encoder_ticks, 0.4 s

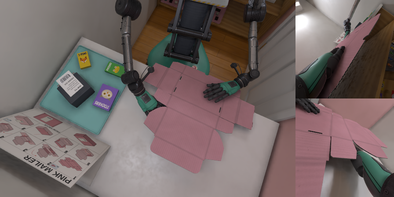R joints 53 22 -48 56 81 -47 -50, 635 -83 775, 11 17 -98, 55 81 20, 29, tips 56 104 74, 26 143 96, 4 153 102, -18 145 98, -39 121 88. L joints -3 13 10 88 98 -55 -108, 481 207 740, 58 -38 -72, -37 67 -65, 29, tips 56 -104 74, 27 -144 97, 4 -153 103, -18 -145 98, -40 -120 89. Torso joints 257. Base. Camera 852 -42 1696, -27 -8 -96, -27 96 -1
2651,2293,1507,2688,2965,1516,1478,29,56,104,74,26,143,96,4,153,102,-18,145,98,-39,121,88,2019,2201,2165,3049,3157,1417,824,29,56,-104,74,27,-144,97,4,-153,103,-18,-145,98,-40,-120,89,257,0,0,2048

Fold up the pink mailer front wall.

2651,2293,1507,2688,2965,1516,1478,29,56,105,74,26,143,96,4,152,103,-18,145,98,-40,123,85,2008,2274,2116,3130,3027,1452,1066,31,59,-102,76,27,-144,96,5,-154,99,-18,-145,97,-39,-123,85,257,0,0,2048
